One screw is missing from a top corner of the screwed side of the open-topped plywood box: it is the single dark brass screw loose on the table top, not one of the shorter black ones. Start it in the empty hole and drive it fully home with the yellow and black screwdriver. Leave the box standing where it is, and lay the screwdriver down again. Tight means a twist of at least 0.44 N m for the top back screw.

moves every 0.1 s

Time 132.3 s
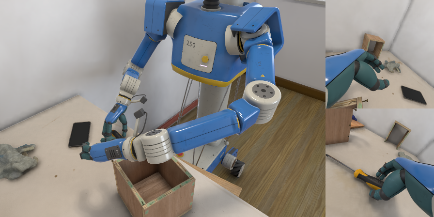C536 R453675438509596474425489435041t515518624i524575625m507575625e460656547 L450630381451549572583500556032t516477624i524431625m507430625e569600393

Rt500504500i500495500m500495500 Lt500499500i500501500m500501500
Rt500504500i500495500m500495500 Lt500496500i500502500m500502500
Rt500504500i500495500m500495500 Lt500500501i500499501m500499501
Rt500504500i500495500m500495500 Li500499500m500499500
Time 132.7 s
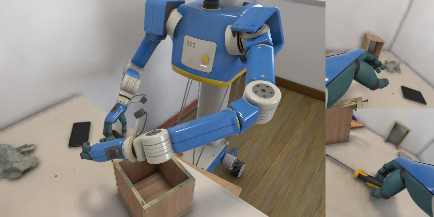C536 R453675438509596474425489435031t516523624i524569625m507569625e460656547 L450630381451549572583500556028t516475624i524432626m507431625e569600393

Rt500504500i500495500m500495500
Rt500499500i500495500m500499500
Rt500503499i500499499m500498499
Rt500510498i499497499m500496498
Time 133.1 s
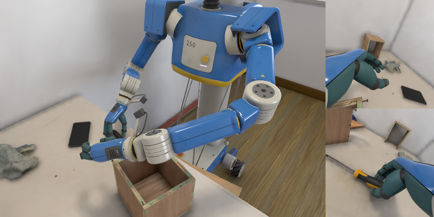C536 R453675438509596474425489435029t516522624i524566625m507567625e460656547 L450630381451549572583500556030t515476625i524431625m507431625e569600393

Rt501517496i499495498m500493497
Rt501517496i499493498
Rm499492497
hold
hold
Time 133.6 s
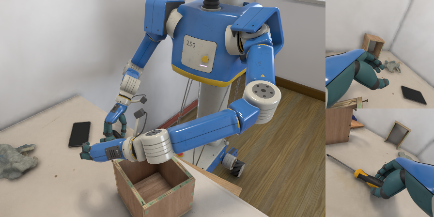C536 R453675438509596474425489435027t516524624i524566625m506567625e460656547 L450630381451549572583500556030t515476625i524431625m507431625e569600393

R500489501
R499478502
R495467500497501503500
R492464497494501508500
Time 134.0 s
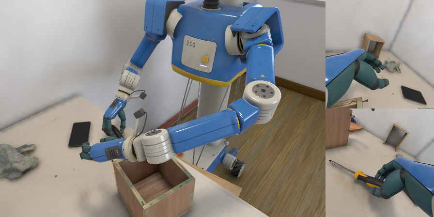C536 R452668438508596472425487435026t515525624i524565625m506566625e459655546 L450630381451549572583500556030t515476625i524431625m507431625e569600393

R490469494491502512500
R488477491489502514500
R487483489488502515500e500500503
R486486489488502516500e501500504
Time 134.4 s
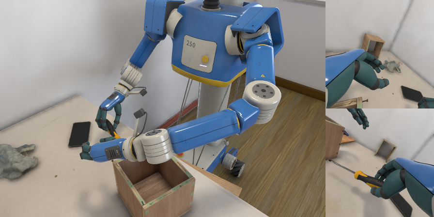C536 R447658434490591459428465441026t515525624i524565625m506566625e458654546 L450630381451549572583500556030t515476625i524431625m507431625e569600393

R486487489488502516500
R487488490488502516500
R487488490488502516500
R487488489488502516500
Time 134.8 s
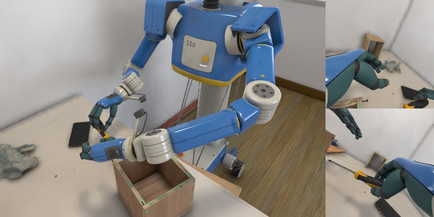C536 R440653428469578445437440451026t515525624i524565625m506566625e460656547 L450630381451549572583500556030t515476625i524431625m507431625e569600393

R487488488488502516500e509505496
R488488488487502515500e509506494
R491488487488502515500e511507491
R495488487489502515500e512507488
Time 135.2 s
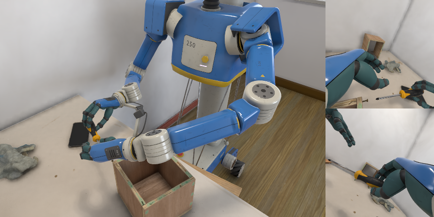C536 R434648422452559435451420464026t515525624i524565625m506566625e464658545 L450630381451549572583500556030t515476625i524431625m507431625e569600393

R501489487491502512500e511505487
R506492489493501508500
R506494494
hold
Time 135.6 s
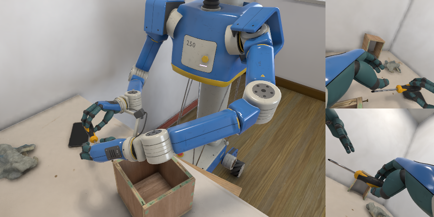C536 R435645418445546431461412473026t515525624i524565625m506566625e468660540 L450630381451549572583500556030t515476625i524431625m507431625e569600393

hold
hold
hold
hold
R502500500497495499500
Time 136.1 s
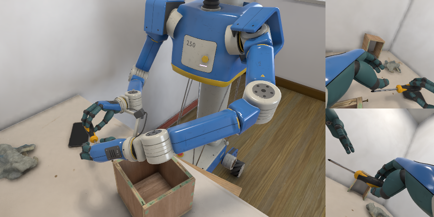C536 R435644417445546430461412473026t515525624i524565625m506566625e468660540 L450630381451549572583500556030t515476625i524431625m507431625e569600393

R504502499495490497500
R504502498496490497500
R504500497497494498500
hold
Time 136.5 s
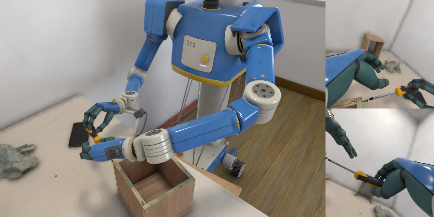C536 R437645416455544422461412473026t515525624i524565625m506566625e466659543 L450630381451549572583500556030t515476625i524431625m507431625e569600393

R502499499
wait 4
R501498501
hold
hold
hold
R501498501
R501498502
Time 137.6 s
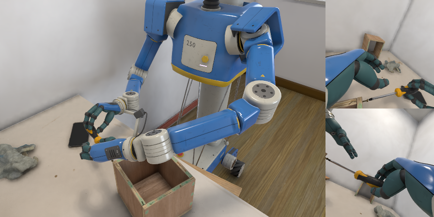C536 R437645416455544422461412473026t515525624i524565625m506566625e467659543 L450630381451549572583500556030t515476625i524431625m507431625e569600393

hold
R501498501
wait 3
R501498500
hold
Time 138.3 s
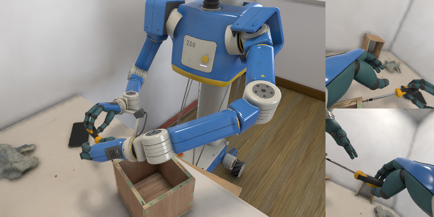C536 R438645416455544422461412473026t515525624i524565625m506566625e467659543 L450630381451549572583500556030t515476625i524431625m507431625e569600393

R501498500
R501498500
R501498499
R502498499
Rm500493498
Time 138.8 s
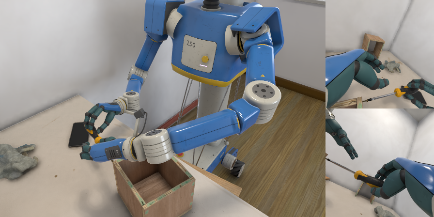C536 R438645415455544422461412473026t515525624i524565625m506566625e467659542 L450630381451549572583500556030t515476625i524431625m507431625e569600393

hold
R501499500
hold
hold
hold
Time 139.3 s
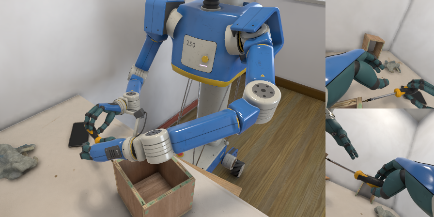C536 R438645415455544422461412474026t515525624i524565625m506567625e467659542 L450630381451549572583500556030t515476625i524431625m507431625e569600393

L505504507503500502500
L509510513506500504500
L512516517508499506500e516531505
L513519517508499506500e516538509
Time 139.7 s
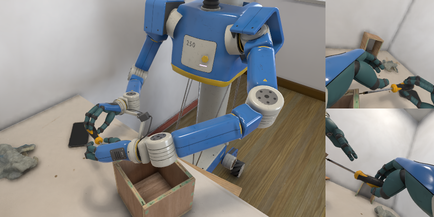C536 R438645415455544422461412474026t515525624i524565625m506567625e467659542 L452634385448541575582500557030t515476625i524431625m507431625e573606394

L510521513506500504500
R501498500 L506520508504501503500
L502516504
L501513502
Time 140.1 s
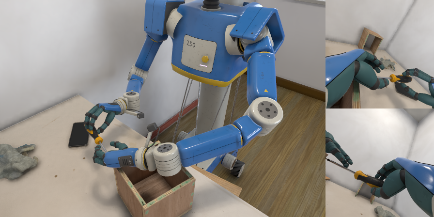C536 R438645415455544422461412474026t515525624i524565625m506567625e467659542 L455642389447534578583500556030t515476625i524431625m507431625e576617398

L501508501
L501505500
R502498500 L501504500
R502499499 L500506501
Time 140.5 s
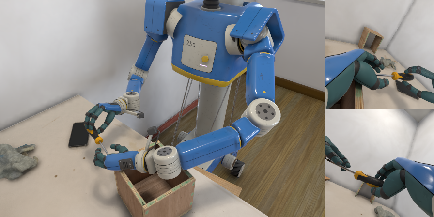C536 R438645415455543422461412474026t515525624i524565625m506567625e467659542 L455645389447535577583501556030t515476625i524431625m507431625e575618399

R502499498 L501507501
R501499497 L501508501
L501508501
hold
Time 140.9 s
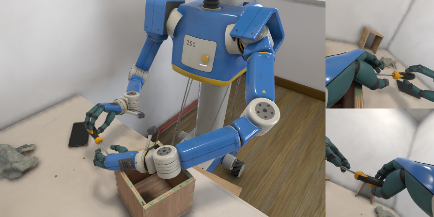C536 R438645415454543422461412474026t514525624i524565625m506567625e467659541 L455645389447537577583502556030t515476625i524431625m507431625e575618399

Rt503516496
hold
hold
R503499497504506502500 Lt500494500i500510500m500510500
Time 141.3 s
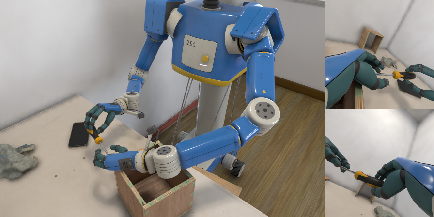C536 R438645415454544423461412474026t515525624i524565625m506567625e467659541 L455646389447538576583502556029t515475625i524431625m507431625e575618398

R504498495508512502500
R503497495511510496500e505501480 Lt500494500i500505500m500505500
R501496496513505488500e496497482 L501506501504500501500t500495500i500503500m500503500
R499495496514501482500e490494482 Lt500498499m500501500
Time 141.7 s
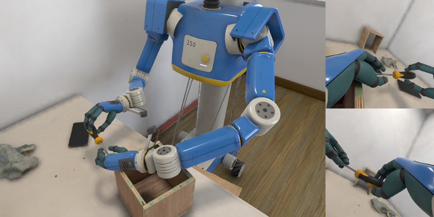C536 R438645414450559437450421466026t514525624i524565625m506567626e469660535 L455646389447538576583502556013t516468625i524440626m507440625e575618398

R499496496514500480500e488493479 Lt500495498i499504499m500504499
R499496496514500480500t504516496m500492497e488491477 Lt500497499i500501499m500501499
R498496495514500480500e488490474 Lt500494499i500502499m500502499
R498496495514500480500e489488472
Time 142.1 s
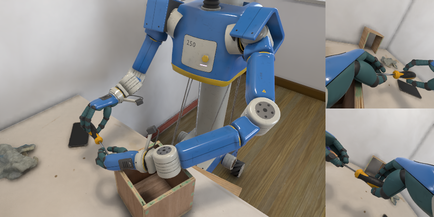C536 R438644414470581450431445453026t514525624i524565625m506567626e464656526 L455646389447538576582502557005t516463623i524443624m507442624e575618398

R498497495514500480500
R498497495514500480500 Lt499504501i500497501m500498501
R498498495514500480500 Li500498501m500498501
R499499495514500480500
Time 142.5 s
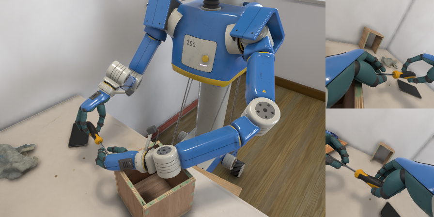C536 R437644413495594467419477446026t514525624i524565625m506567626e461651514 L455646389447538576582502557009t515465624i524441625m507441625e575618398

R498499496514500480500
R498499496514500480500
R498499496514500480500t505516496
R498500496513501480500
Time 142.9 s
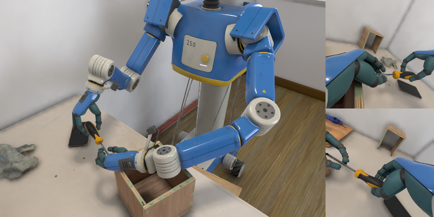C536 R437644413522597485417510445026t515525624i524565625m506567626e459644503 L455646389447538576582502557010t515466624i524441625m507441625e575618398

R498500495513500480500e488475477
R498501495514500480500e483471480
R497500496514500480500e486471479 Lt500496500i500505500m500505500
R498501496514501480500e493473478
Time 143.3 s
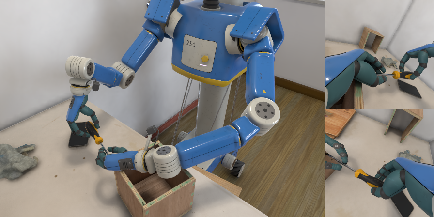C536 R436644413548588503425543450026t515525624i524565625m506567626e454634494 L455646389447538576582502557006t515464624i524444626m507443625e575618398

R498502496514501480500 Lt500496500i500505500m500505500
R499502496514501480500 Lt500496500i500505500m500505500
R499502497513500482500
R500501497508500488500 Lt500499500i500502499m500501499
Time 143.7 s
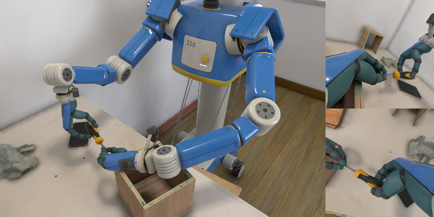C536 R436645413569571517439569461026t515525624i524565625m506567626e452623486 L455646389447538576582502557000t515461624i524448626m507448626e575618398

R501500498 Lt500497499i499502499m500501499
Lt501494498i499503498m499502498
hold
Li499504499m500503499
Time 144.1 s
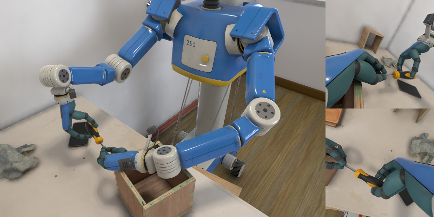C536 R436645413570569518440571462026t515525624i524565625m506567626e452621484 L455646389447538576583502556000t515460624i524449625m506448624e575618398

R502499499496500506500t503508498i499496499m500496498
R503498500488499518500t500499500i500499500m500499500
R504498501481498527500t500498500i500502500m500502500
R505498502477498532500t500496500i500504500m500504500
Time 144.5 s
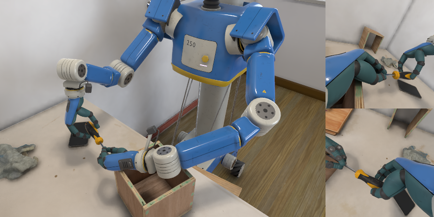C536 R437645412549587504425544450030t515523624i524567625m506569626e453630491 L455646389447538576583502556000t515460624i524450625m507448625e575618398

R506498504476499534500t500493500i500510500m500510499
R506499505475499535500t500493500
R506500505476499534500t500497500m500505500
R505502505476500535500i500502500 L501506501
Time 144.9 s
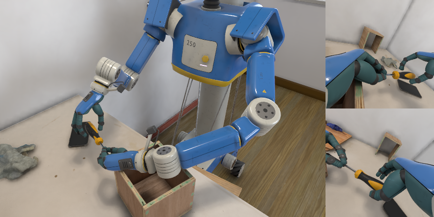C536 R437645413502596471419484444045t515517624i524576625m507577625e457646509 L455646389447538576583502556000t516460624i524451625m507448625e575618398

R505502505476500535500
R504503505476500534500i500501500e514523550
R504504504478499532500e515518543
R503505503480499529500e518515534
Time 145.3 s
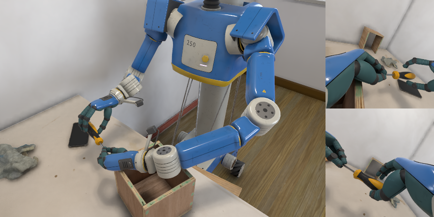C536 R438644414462572442439433457045t515517624i524577625m507577625e463656529 L455646389447538576583502556000t516460624i524451625m507448625e575618398

R502505503483500525500e519513525
R501505502485500522500
R501505501487500520500
R501505500487500519500
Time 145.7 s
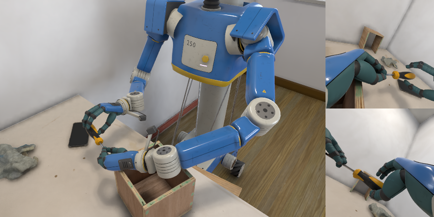C536 R438645415444544430463411474045t515517624i524577625m507577625e470661537 L455646389447538576583502556000t516460624i524451625m507448625e575618398

R501503499490500514500
R500502499495500508500
hold
R499500500500500500500
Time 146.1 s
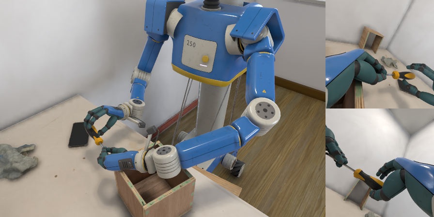C536 R438645414440533427472406480045t515517624i524577625m507577625e471661538 L455646389447538576583502556000t516460624i524451625m507448625e575618398

hold
Rt500505500i500496500m500495500
R500500500
R501501500499501499500i500496500m500495500
R502501499t500504500i500496500m500495500
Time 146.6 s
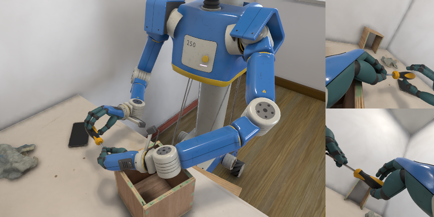C536 R438646415440533427472406481036t515521624i524573625m506572625e471661538 L455646389447538576583502556000t516460624i524451625m507448625e575618398

Rm500495500
Rt500503500i500496500m500495500
Rt500504500i500497500m500495500
Rt500499500i500496500m500495500
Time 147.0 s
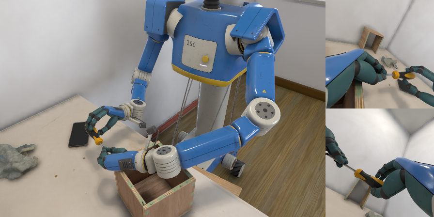C536 R438646414440533427471406481029t515524624i524568625m506567626e472661537 L455646389447538576583502556000t516460624i524450625m507448625e575618398

Ri500497500m500500499
Ri500496500
Ri500496500
Ri500496500
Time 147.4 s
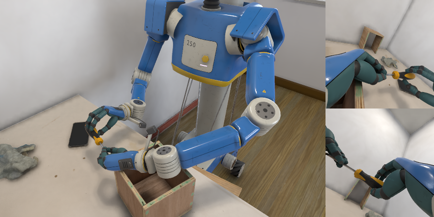C536 R438646414440533427471406481029t515522624i524564625m507567625e472661537 L455646389447538576583502556000t516460624i524451625m507448625e575618398

R499501499t501506499i500499500m500498500
Rt502517496i499495498m500494498
Rt503525493i498491496m499490496
Rt502525493i498488496m499489496
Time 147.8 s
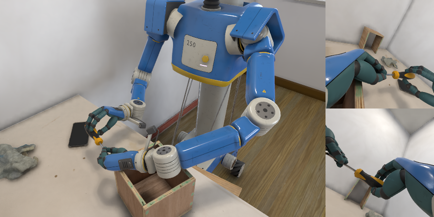C536 R438646414440533427471406481024t515526624i523564625m506566624e472661537 L455646389447538576583502556000t516459624i523451625m507448625e575618398

Ri498487496m499488496
hold
R500500499500500499500 Li499500500
R501500497501500498500 Lt500500499i500496500m500499499
R501499496504500495500 Lt499505500i501490501m500495500
R500497497507500489500e505501495 Lt499506501i501490501m500494500
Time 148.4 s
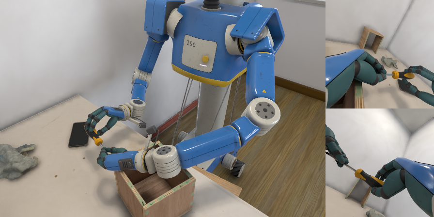C536 R438646414441536428468407479024t514525624i523564625m506565625e472662536 L455646389447538576583502556000t516460623i523447625m507445625e575618398

R500495497510500484500 Lm500495500
R500494497513500482500 Li500498500
R499494497514500480500e488494485
R498495496515499477500
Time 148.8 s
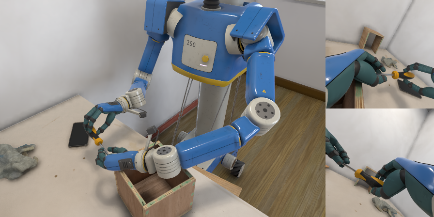C536 R438646414452560436447422466024t514525624i523564625m506565625e472661533 L455646389447538576583502556010t515465625i524441626m507440625e575618398

R497495495518499473500 Lm500501500
R497495495521500470500
R497495495523500467500
R496496494524499465500e482473448
